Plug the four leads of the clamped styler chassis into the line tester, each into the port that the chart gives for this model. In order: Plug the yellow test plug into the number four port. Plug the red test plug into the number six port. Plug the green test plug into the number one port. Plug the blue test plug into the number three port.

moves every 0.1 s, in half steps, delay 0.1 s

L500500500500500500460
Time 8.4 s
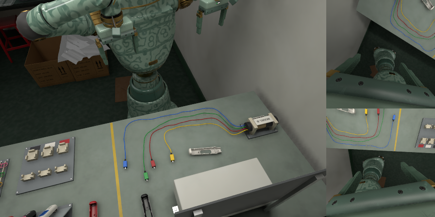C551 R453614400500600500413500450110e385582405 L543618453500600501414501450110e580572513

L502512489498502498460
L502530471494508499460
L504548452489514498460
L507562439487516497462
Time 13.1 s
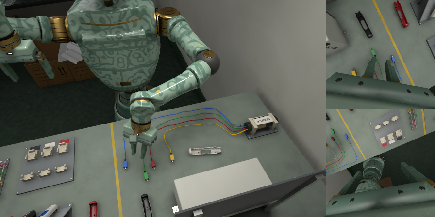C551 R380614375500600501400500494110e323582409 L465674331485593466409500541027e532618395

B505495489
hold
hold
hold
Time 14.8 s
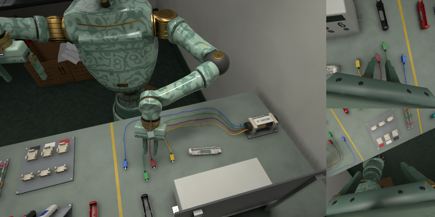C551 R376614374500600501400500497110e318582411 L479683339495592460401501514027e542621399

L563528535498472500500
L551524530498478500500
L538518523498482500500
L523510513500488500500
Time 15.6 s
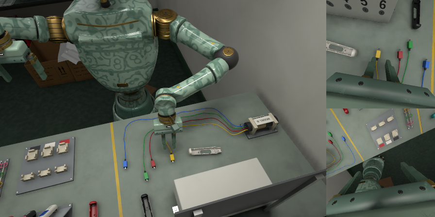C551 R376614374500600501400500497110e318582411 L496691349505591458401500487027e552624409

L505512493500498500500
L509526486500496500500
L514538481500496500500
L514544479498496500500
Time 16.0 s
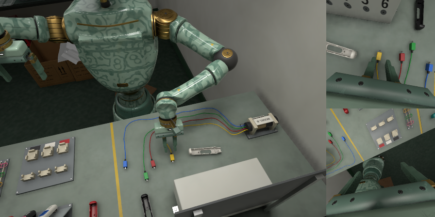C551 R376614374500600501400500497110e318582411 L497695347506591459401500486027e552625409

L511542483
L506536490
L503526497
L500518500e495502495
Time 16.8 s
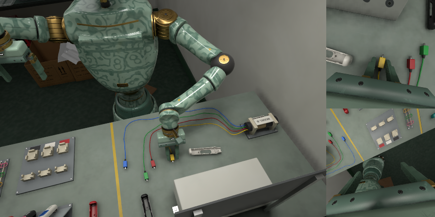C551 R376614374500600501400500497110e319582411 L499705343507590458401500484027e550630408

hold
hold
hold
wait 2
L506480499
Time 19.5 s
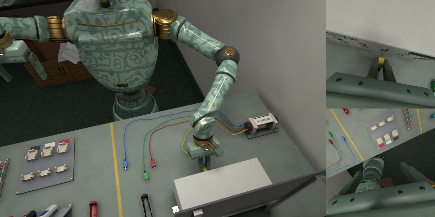C551 R376613374500600501400500497110e319582411 L530695326510591459403500475015e554626412

L506498482
L506498480
L507498476
L508498472
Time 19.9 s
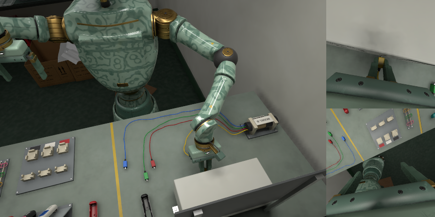C551 R376613375500600500400500497110e319582411 L531695323510591460403500475015e552625409

hold
hold
L504498491
L502500498
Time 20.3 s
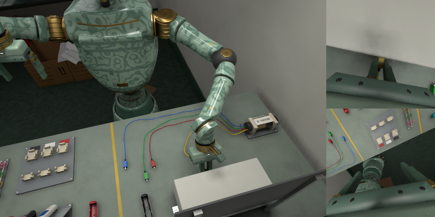C551 R376613375500600500400500497110e319582411 L531695322510591461403500475015e551625408

L500500502
L499500504
hold
hold
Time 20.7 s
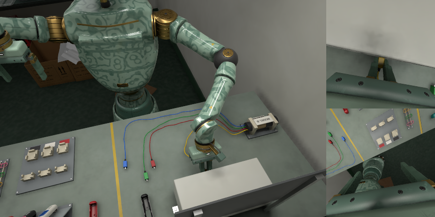C551 R376614374500600501400500497110e318582411 L531695322510591459403500475015e552625409

hold
L499498504500500500512
hold
hold
hold
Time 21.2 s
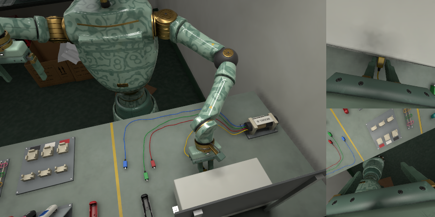C551 R376614374500600501400500497110e318582411 L531695322510591459403500475027e552625409

L500500500
hold
hold
hold
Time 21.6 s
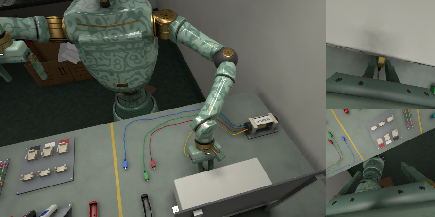C551 R376614374500600501400500497110e319582411 L531695322510591459403500475027e552625409

L496482511
L491466523
L474456532
L451458537
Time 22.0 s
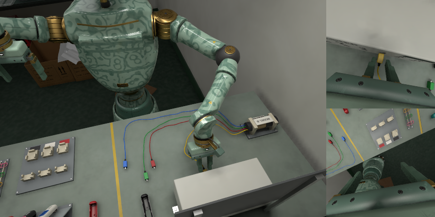C551 R376614374500600501400500497110e319582411 L530692325510591459403500475027e554624411

L426474535502498500500
L408494528502496500500
L399504526
L402506528500496500500e463496461
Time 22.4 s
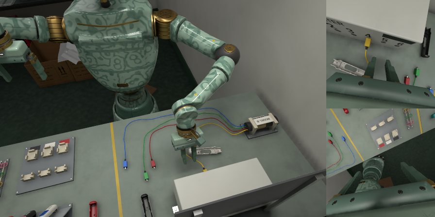C551 R376614374500600501400500497110e319582411 L513687332511591459404500474027e553621409

L400508528
L404514527500496500500
L409524526
L419528522502498500500
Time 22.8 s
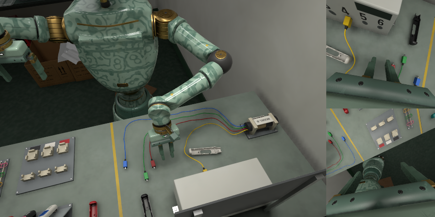C551 R376613374500600501400500497110e319582411 L494688337512590459404500471027e544622401

L434528516502498502500
L454526512500498502500
L473516508
L489508505500500500500
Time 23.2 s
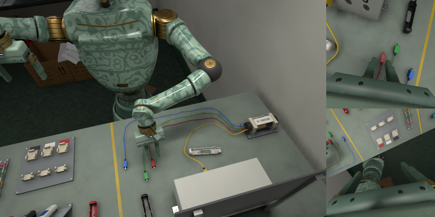C551 R376614374500600501400500497110e319582411 L479695340513591460405500469027e535625395

L497502503
hold
hold
L500514490
L498528482500498500500
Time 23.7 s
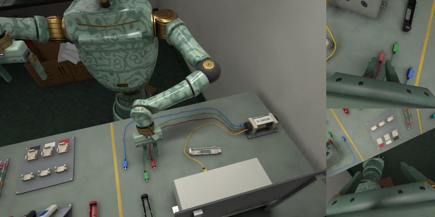C551 R376614374500600501400500497110e319582411 L478696341513591460405500469027e533626394

L499536484
L497534488
L499530494
L500520498498500500500
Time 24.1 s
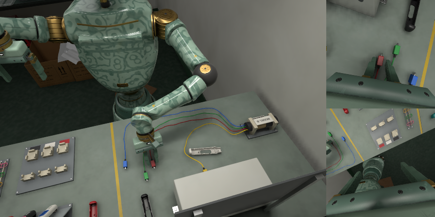C551 R376614374500600501400500497110e318582411 L478703337513591460405500468027e530630393

L500510502
hold
hold
L500500500500500500473
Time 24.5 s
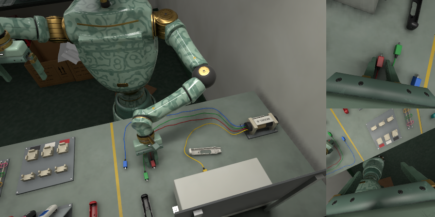C551 R376613374500600501400500497110e318582411 L478705337513590460405500469027e530632393

hold
hold
hold
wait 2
L508478498
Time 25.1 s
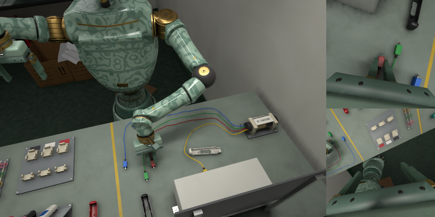C551 R376614374500600501400500497110e319582411 L478705337513591460405500468015e530632393

L517456494
L532440487500502500500e528460508
L549436479500504500500e538458514
L571450470500506500500e546472525
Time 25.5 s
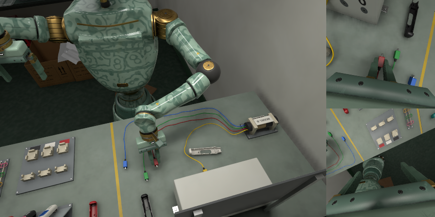C551 R376614374500600501400500497110e318582411 L482698335513590459405500469015e533627394

L586474463500508500500e545486529
L583494459500506500500
L570508462498504500500
L549518469
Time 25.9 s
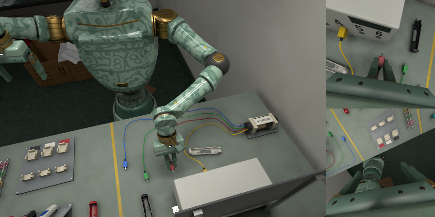C551 R376613374500600501400500497110e318582411 L500692327511591459403500474015e542623399

L527522476
L511516485
L503506493
hold
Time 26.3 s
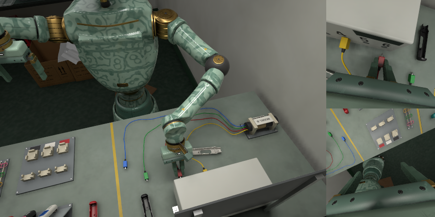C551 R376614374500600501400500497110e318582411 L505696322510590459403500475015e542626400

hold
L502500489500502500500
L505500476
L505500474
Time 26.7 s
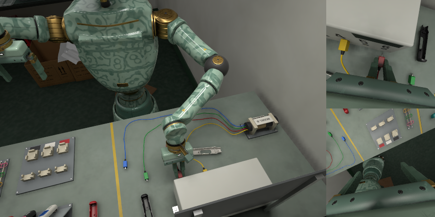C551 R376613374500600501400500497110e318582411 L506696321510591459403500475015e542626400

L504498479
L504498481
L507502476
L506502472
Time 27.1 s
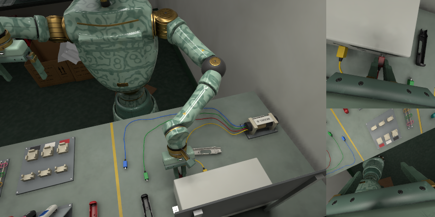C551 R376613375500600500400500497110e319582411 L506695317510591460403500475015e539627398

L508502470498500498500
L507502474
L507502476
L505502485
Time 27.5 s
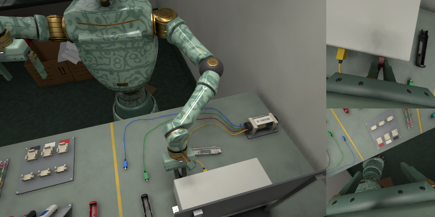C551 R376613376500600500400500497110e319582411 L507695316510592461403500475015e537627397

L502502491
L501502496
L500502498
hold
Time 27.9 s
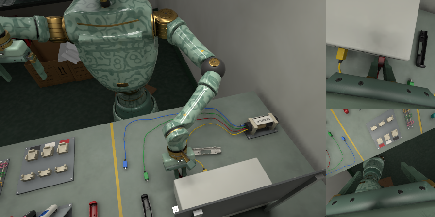C551 R376613375500600501400500497110e318582411 L507695316511591460403500475015e538627397

hold
L498500500
L499498504
hold
hold
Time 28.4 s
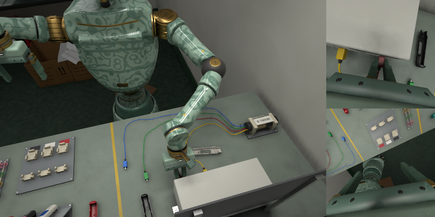C551 R376614374500600501400500497110e318582411 L507695316511591459403500475015e539627398

hold
hold
L497498505500500500512
hold
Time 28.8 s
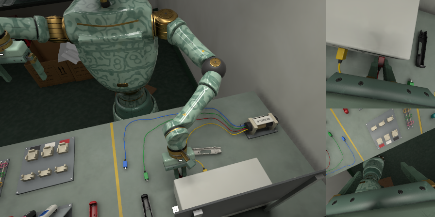C551 R376614374500600501400500497110e318582411 L507696316511590459403500475015e539627398

hold
hold
hold
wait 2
L498482511
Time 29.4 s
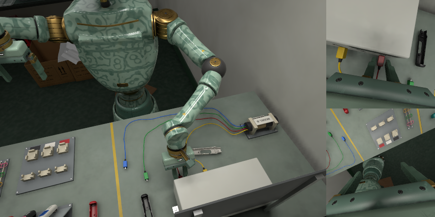C551 R376614374500600501400500497110e318582411 L506695317511590459403500475027e539627398

L491464523
L468458532e508472500
L442466535
L419490530502498500500
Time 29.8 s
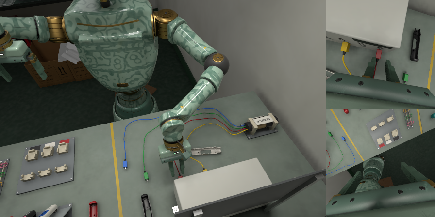C551 R376613375500600501400500497110e318582411 L502689321511590458403500475027e541623399

L405512523
L404524519502498500500
L412526517
L429524513500498500500
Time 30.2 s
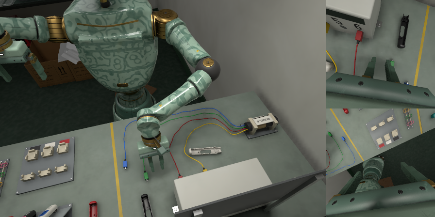C551 R376614374500600501400500497110e319582411 L482691326512591459403501474027e532624393

L447520511
L469512507
L484506503
hold
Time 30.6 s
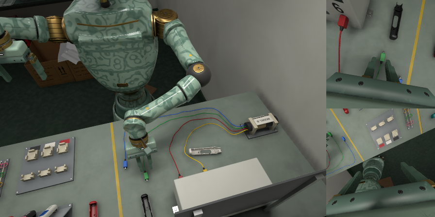C551 R376614374500600501400500497110e319582411 L472695328512591459404501473027e524627389

hold
hold
L498514492
L494528483500498502500
L494534483
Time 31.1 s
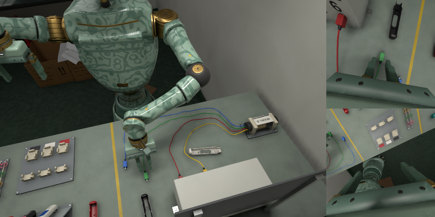C551 R376613375500600501400500497110e318582411 L472696327512591459404500473027e523628389

L495534489
L499530494e487510499
L500520498
L500510500
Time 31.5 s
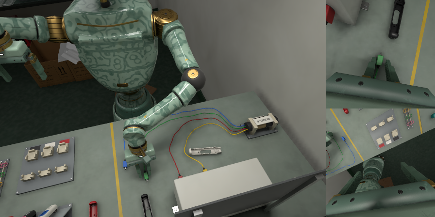C551 R376613374500600501400500497110e318582411 L471704324512591460404500472027e519632388

hold
hold
L500498502500498500473
hold
